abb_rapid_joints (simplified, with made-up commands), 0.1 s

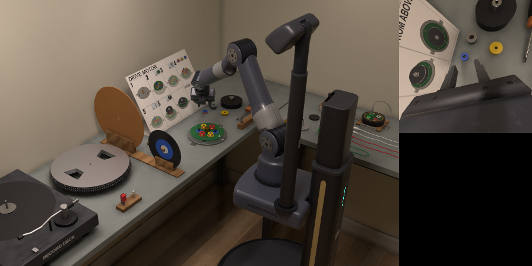R joints 20 43 82 -40 38 -106, 567 -276 70, 22 -51 -83, -91 -42 1, 42. Torso joints 428. Base. Camera -624 1637 1261, 46 -72 -51, -84 -54 0
MoveAbsJ [19.7,42.5,81.8,-40.3,38.2,-106.1], v10, fine, tool0;
g_MoveTo 41.9;
Set_torso [427.6];
Set_base [0.0,0.0,0.0];

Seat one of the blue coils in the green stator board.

MoveAbsJ [20.6,45.3,80.1,-43.2,36.5,-104.2], v200, fine, tool0;
